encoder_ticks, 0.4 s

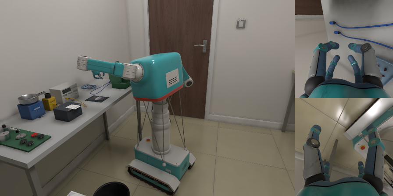R joints -11 43 -39 130 19 -87 -41, 177 -273 489, 0 0 -100, 0 100 0, 126, tips 0 -73 123, 72 0 123, 0 72 123, -72 0 123. L joints 100 49 -89 79 129 -44 5, 600 61 852, 16 -65 -74, -81 34 -48, 35, tips 0 24 123, 25 0 123, 0 -25 123, -24 0 123. Torso joints 265. Base. Camera -729 1184 1277, 55 -75 -36, -82 -57 -4
1927,2537,1609,3522,2266,1063,1579,126,0,-73,123,72,0,123,0,72,123,-72,0,123,3188,2607,1034,2945,3519,1542,2099,35,0,24,123,25,0,123,0,-25,123,-24,0,123,265,0,0,2048

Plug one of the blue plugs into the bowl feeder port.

1927,2536,1607,3516,2266,1066,1578,126,0,-73,123,72,0,123,0,72,123,-72,0,123,3200,2477,1033,2834,3506,1551,2129,35,0,24,124,25,0,123,0,-24,123,-24,0,123,267,0,0,2048
